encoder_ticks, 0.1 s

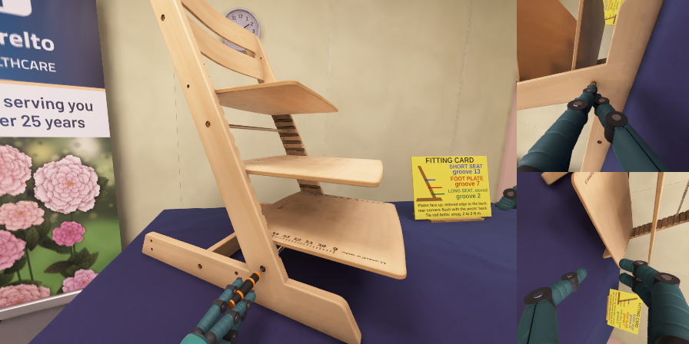R joints 32 104 -51 120 -1 -12 96, 492 -389 239, 83 25 -49, 47 15 87, 46, tips 0 -32 145, 12 31 147, -12 31 146. L joints 27 26 -54 81 80 30 -36, 531 27 66, 87 -49 6, -3 -18 -98, 0, tips 0 -10 149, 12 -16 157, -12 -37 157. Torso joints 484. Base. Head 0 9. Camera 200 0 360, 99 0 -15, 0 -100 0
2417,3230,1465,3417,2036,1910,3146,46,0,-32,145,12,31,147,-12,31,146,2358,2339,1432,2971,2959,2384,1637,0,0,-10,149,12,-16,157,-12,-37,157,484,0,0,2048,2047,2146

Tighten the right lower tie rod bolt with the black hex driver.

2421,3227,1460,3415,2042,1910,3139,46,0,-32,145,12,31,147,-12,31,147,2357,2332,1445,2962,2956,2377,1565,0,0,-44,121,12,-29,157,-12,30,136,484,0,0,2048,2047,2146
